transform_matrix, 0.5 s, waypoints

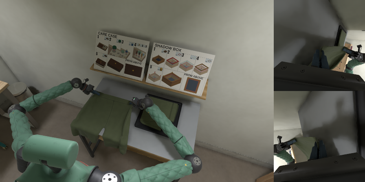R 740 -128 917, 25 70 -67, 4 -70 -72, 3. L 744 183 916, 21 -71 -67, -5 -69 72, 4. Base. Camera -55 -432 2101, 61 20 -77, 31 -95 1
right matrix: 0.969 0.035 0.246 0.740 -0.153 -0.696 0.702 -0.128 0.196 -0.718 -0.668 0.917; gripper: 0.003
left matrix: 0.975 -0.055 0.214 0.744 0.117 -0.693 -0.711 0.183 0.187 0.719 -0.669 0.916; gripper: 0.004
base: 0.000 0.000 0.000

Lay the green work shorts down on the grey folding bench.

right matrix: 0.968 0.031 0.249 0.866 -0.157 -0.698 0.699 -0.134 0.195 -0.716 -0.670 0.859; gripper: 0.000
left matrix: 0.974 -0.051 0.221 0.870 0.124 -0.698 -0.706 0.183 0.190 0.715 -0.673 0.859; gripper: 0.000
